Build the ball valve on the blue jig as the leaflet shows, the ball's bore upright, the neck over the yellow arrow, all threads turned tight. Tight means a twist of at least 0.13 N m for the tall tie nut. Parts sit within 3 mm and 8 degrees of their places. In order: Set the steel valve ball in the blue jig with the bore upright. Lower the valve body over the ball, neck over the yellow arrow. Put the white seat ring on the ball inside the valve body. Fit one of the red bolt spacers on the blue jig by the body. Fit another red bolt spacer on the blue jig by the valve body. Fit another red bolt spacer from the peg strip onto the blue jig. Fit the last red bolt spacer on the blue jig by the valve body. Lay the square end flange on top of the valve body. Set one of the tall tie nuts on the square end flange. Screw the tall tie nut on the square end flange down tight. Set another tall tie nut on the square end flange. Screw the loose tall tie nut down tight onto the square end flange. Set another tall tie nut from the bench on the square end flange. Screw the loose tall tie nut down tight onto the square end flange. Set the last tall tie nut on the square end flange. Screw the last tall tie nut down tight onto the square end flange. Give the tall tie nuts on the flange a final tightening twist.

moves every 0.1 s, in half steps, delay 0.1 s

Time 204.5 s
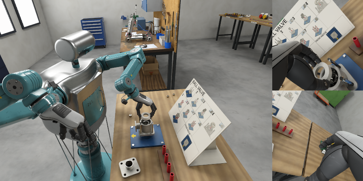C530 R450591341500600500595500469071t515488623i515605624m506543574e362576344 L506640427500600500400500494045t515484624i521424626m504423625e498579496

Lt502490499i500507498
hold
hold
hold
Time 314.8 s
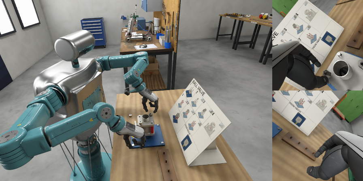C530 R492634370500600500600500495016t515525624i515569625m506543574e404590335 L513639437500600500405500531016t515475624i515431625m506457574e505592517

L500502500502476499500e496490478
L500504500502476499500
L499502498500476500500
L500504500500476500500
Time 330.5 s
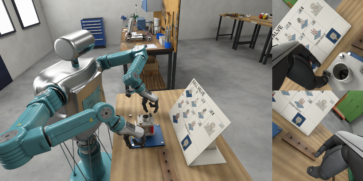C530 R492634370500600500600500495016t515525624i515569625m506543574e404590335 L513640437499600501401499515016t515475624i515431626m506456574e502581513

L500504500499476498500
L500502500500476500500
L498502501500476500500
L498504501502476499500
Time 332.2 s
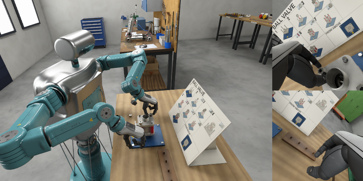C530 R492634370500600500600500495016t515525624i515569625m506543574e404590335 L513645437500600501403500477011t515472625i515436626m506456574e501584502

Lt500492498i501509498m500500499
Lt501484495i503516494m500500497
Lt501484495i503517494
L500502500t501491498i502510497m500500497
Lt501483494i503517493m500500497
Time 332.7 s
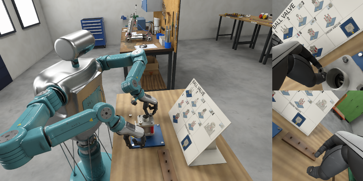C530 R492634370500600500600500495016t515525624i515569625m506543574e404590335 L513645437500600501403500477005t516467624i516440625m506456571e501584502

Lt502473488i505527487m500500497
L500502500500510500500t503470486i506530485m500500497
L499500498500528500500t503470486i506530485m500500497
L500500500500540500500m500500497
L501500498500544500500t501471487m500500497
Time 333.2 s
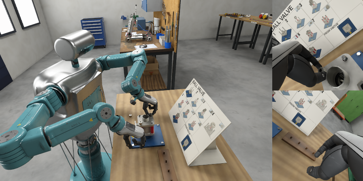C530 R492634370500600500600500495016t515525624i515569625m506543574e404590335 L513645437500600501401500485003t517466623i516440625m507456567e501584504

L501500498500536500500m500500497
L499500496498520501500
Lt496471487m500499498
hold
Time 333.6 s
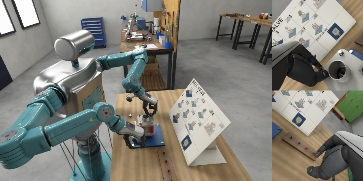C530 R492634370500600500600500495016t515525624i515569625m506543574e404590335 L513645438500600501400500509003t521466624i516440625m507456564e503584510

hold
L501500496500512500500e500494508
L501500496500520500500
Lt494471487i506531485
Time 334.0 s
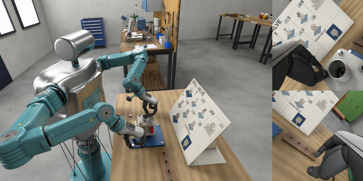C530 R492634370500600500600500495016t515525624i515569625m506543574e404590335 L513645438500600501401500514004t522466624i516440625m507455563e503584511

L498500494500506500500
hold
hold
hold
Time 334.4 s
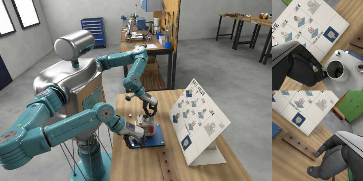C530 R492634370500600500600500495016t515525624i515569625m506543574e404590335 L513645436500600500402500518001t518464623i516442625m507455563e503583512

Lt498486495i502515494
Lt501501500i499499500
Lt501502500i500498500
Lt501502500i500498500
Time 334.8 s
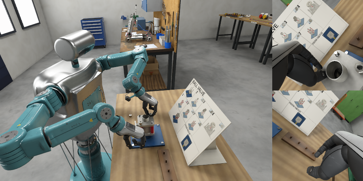C530 R492634370500600500600500495016t515525624i515569625m506543574e404590335 L513645436500600500402500518002t518465623i516441625m507455563e503583511

Lt499502500i500498500
Lt499503500i500498500
Lt497507501i500494500m500501504
Lt495508501i499493500
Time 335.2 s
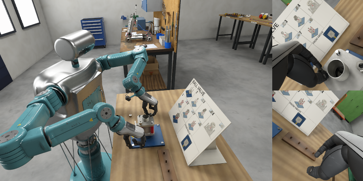C530 R492634370500600500600500495016t515525624i515569625m506543574e404590335 L513645437500600501402500518008t519469624i516437625m507455563e503583512

L501500502i499495500m500502507
Lt498502500i499499500m500501507
L500490500m500500503
L500474500m500500502
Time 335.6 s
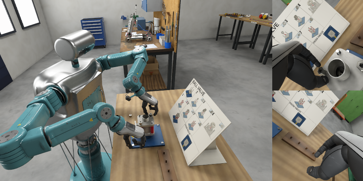C530 R492634370500600500600500495016t515525624i515569625m506543574e404590335 L513645437500600501402500518016t515475624i515431625m507457571e503583512

L500468508500504500500i501500500m500500502
L498476521500512500500i500499500
L495490549501526502500m499500502
L492502583501540502500m499499502e502504618
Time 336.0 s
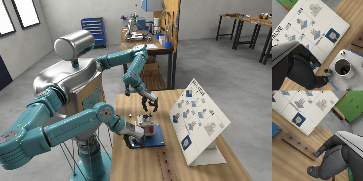C530 R492634370500600500600500495016t515525624i515569625m506543574e404590335 L513640439500600501402500522016t515475624i515431625m507457572e503581516

L490514607498552501500i500501500e489510655
L487520618498558501500i500501500
L486522622501560502500
L487524624502560501500
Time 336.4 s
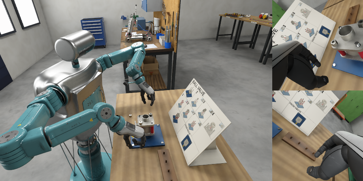C530 R492634370500600500600500495016t515525624i515569625m506543574e404590335 L511642459500600500416500554016t515475624i515431625m506456574e500583545

L488526622502560501500
L490528619501560502500
L490530615501558502500
L490530613500556500500
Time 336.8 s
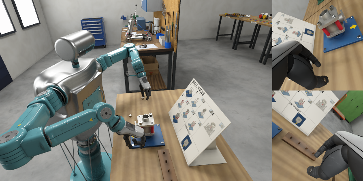C530 R492634370500600500600500495016t515525624i515569625m506543574e404590335 L508648488500600500452500588016t515475624i515431625m506456574e483593577

L490532613502558499500
L490536615502560499500
L490540615502562499500
L489546609502560501500
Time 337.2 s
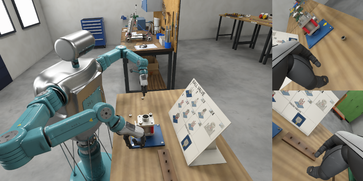C530 R492634370500600500600500495016t515525624i515569625m506543574e404590335 L506655512500600500491500600016t515475624i515431625m506456574e464599591

L491548594502554501500
L493544564502542501500
L498536536502528501500
L498520515
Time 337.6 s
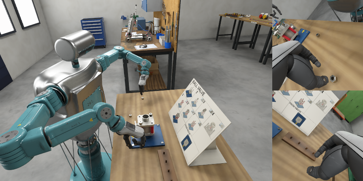C530 R492634370500600500600500495016t515525624i515569625m506543574e404590335 L504664529500600500525500597016t515475624i515431625m506456574e458601593

L499506504502504499500
hold
hold
L504524499t500499500i500501500
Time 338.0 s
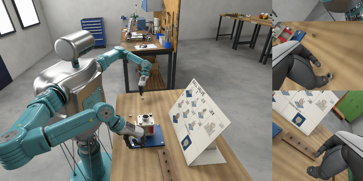C530 R492634370500600500600500495016t515525624i515569625m506543574e404590335 L504666530500600501529499596016t515475624i515431625m506456574e459601593

L506546498498500501500t500495500i500505500
L504554499
L502548499500500500500t500496500i500505500
L500530500i500504499
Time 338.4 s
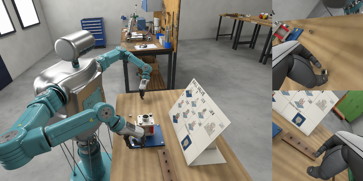C530 R492634370500600500600500495016t515525624i515569625m506543574e404590335 L504675530500600500529500596010t515471624i515435626m506456574e462602592

Lt500494498i501507498m500500497
Lt499500500i500501500m501500500
Lt500497499i500503499m500500499
Lt501494499i501507498m500500498
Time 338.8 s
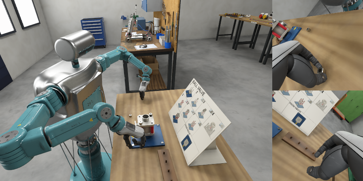C530 R492634370500600500600500495016t515525624i515569625m506543574e404590335 L504677530500600500529500596006t515468624i516439625m506456573e463602591

Lt501492498i501509498m500500497
Lm500500497
Lt500492498i501508498m500500497
Lt500491498m500500497
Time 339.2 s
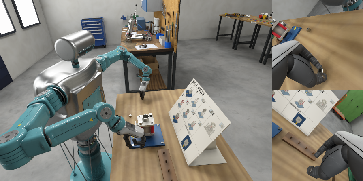C530 R492634370500600500600500495016t515525624i515569625m506543574e404590335 L504677530500600500529500596005t515468624i516440625m506456570e463602591

Li501509497m500500497
Lt501490497m500500497
L501488498
L500466492500498500500m500500497
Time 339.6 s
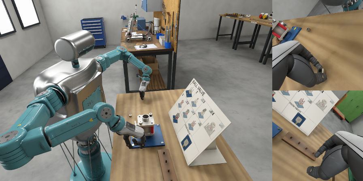C530 R492634370500600500600500495016t515525624i515569625m506543574e404590335 L504677530500600500529500596004t515467624i516440625m506456566e463602591

L498446471500494500500
L497430443500490500500
L493426417500488500500m500499498
L493434398500486500500
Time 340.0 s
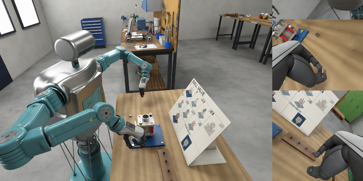C530 R492634370500600500600500495016t515525624i515569625m506543574e404590335 L504667524500600500525500597004t515467624i516440625m506456564e463601592

L491444386500486500500
L492450380498486501500e569478456
L491456378498486501500
L491460378498486501500
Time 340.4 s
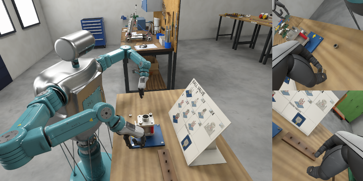C530 R492634370500600500600500495016t515525624i515569625m506543574e404590335 L502654500500600501515499599005t515467624i516440625m506455562e474598585

L490466376498486501500
L492468375498486501500e574462407
L492472374498486501500
L492474374500486500500
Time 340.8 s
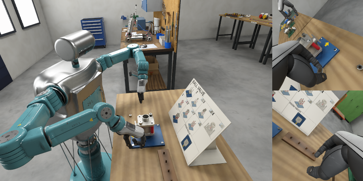C530 R492634370500600500600500495016t515525624i515569625m506543574e404590335 L501647474500600500506500600005t515467624i516440625m506455562e490592568

L492478375500486500500
L492480375498486501500e536466384
L493486392498486501500
L496496420498490499500
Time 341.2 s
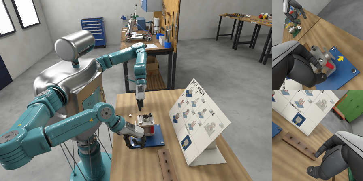C530 R492634370500600500600500495016t515525624i515569625m506543574e404590335 L498641444499600501495499600005t515467624i516440625m506455562e501584543

L499500452498494499500
L501502481
L501500496
hold
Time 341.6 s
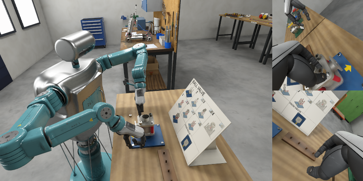C530 R492634370500600500600500495016t515525624i515569625m506543574e404591335 L498641436500600500491500600005t515467624i516440625m506455562e503582531

hold
L501506502
L499512502
L499516502
L500514500
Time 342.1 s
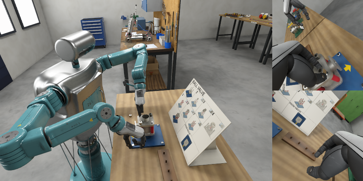C530 R492634370500600500600500495016t515525624i515569625m506543574e404591335 L498642436500600500491500600005t515467624i516440625m506455562e503583531

hold
L500502500502504499500
L500500500502532499500
L500500500500562500500e509550493
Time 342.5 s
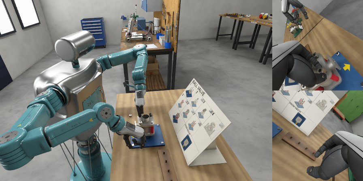C530 R492634370500600500600500495016t515525624i515569625m506543574e404591335 L498644436500600500492500600005t515467624i516440625m506455562e503584531

L500500500500580500500e512584482
L501502502500596500500
L499502502500594500500t500494498i501506498
L498500501498558501500t500499500i500502500
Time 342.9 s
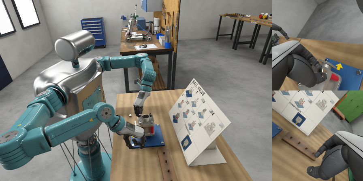C530 R492634370500600500600500495016t515525624i515569625m506543574e404590335 L498644436500600501545499589005t515467624i516440625m506455562e505598527

Lt500501500i500499500
Lt500501500
Lt500502500i500498500
Lt500503500i500498500
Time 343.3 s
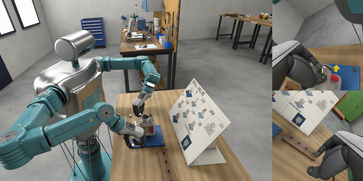C530 R492634370500600500600500495016t515525624i515569625m506543574e404590335 L497644436500600500566501575008t515470624i516438625m506455562e505601522

Lt500506500i500494500m500500502
L500500500500502500500i500494500m500503504
Lm500500505
Lm500500506
Lm500500506
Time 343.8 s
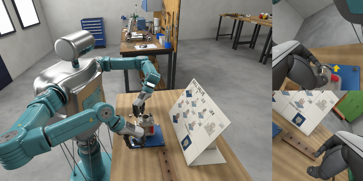C530 R492634370500600500600500495016t515525624i515569625m506543574e404590335 L497644436500600500567500574015t515475624i516433625m507457565e505601522

Lm500501506
hold
hold
L509500510
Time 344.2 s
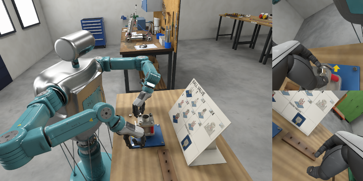C530 R492634370500600500600500495016t515525624i515569625m506543574e404590335 L497644436500600500567500574016t515475624i516431625m507457573e505601522

L516498519
L511498526
L504500530
L517500539
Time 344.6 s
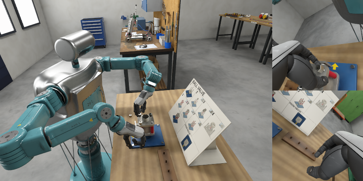C530 R492634370500600500600500495016t515525624i515569625m506543574e404590335 L499644439500600500567501574019t515475624i515427626m507457574e505601524

L536498540i500507499
L550498509501498498500i499510499
L545498469
L506502448i500501500
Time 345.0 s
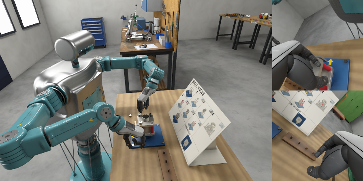C530 R492634370500600500600500495016t515525624i515569625m506543574e404590335 L505643445500600500567500575016t515476624i515431625m507457574e505601528

L471504454500500500500i500498500e500494463
L458504483
L463502510
L478502527
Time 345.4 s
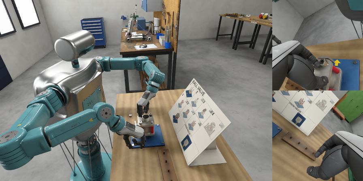C530 R492634370500600500600500495016t515525624i515569625m506543574e404590335 L503644436500600500567500574016t515476624i515432625m507457574e505601521

L491500534
L514498542
L537498542i502509499
L551498511i501513499
